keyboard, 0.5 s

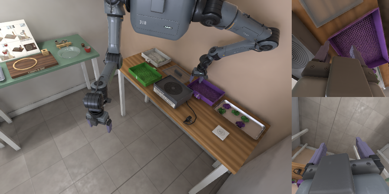R -189 717 441, 0 100 0, -96 0 29, 94. L 459 778 944, -1 99 12, 100 1 -2, 67. Base. Camera 876, 5 73 69, 100 -7 0

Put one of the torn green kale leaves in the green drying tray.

L> d85 s109 k4 e5
